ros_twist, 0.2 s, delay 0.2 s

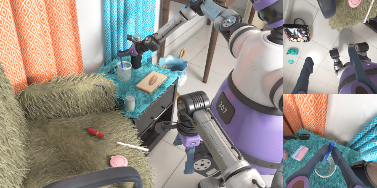R 444 -714 176, 69 -48 -55, -57 -82 0, 11. L 376 177 329, 0 0 -100, 0 -100 0, 100. Camera 649 748 1054, -17 -77 -62, -98 19 4

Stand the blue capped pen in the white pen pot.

right_twist: {linear: {x: 0.004, y: 0.002, z: -0.066}, angular: {x: 0.00, y: 0.00, z: 0.00}}
right_gripper: {position: 0.000}
left_twist: {linear: {x: 0.000, y: 0.000, z: 0.000}, angular: {x: 0.00, y: 0.00, z: 0.00}}
left_gripper: {position: 0.100}
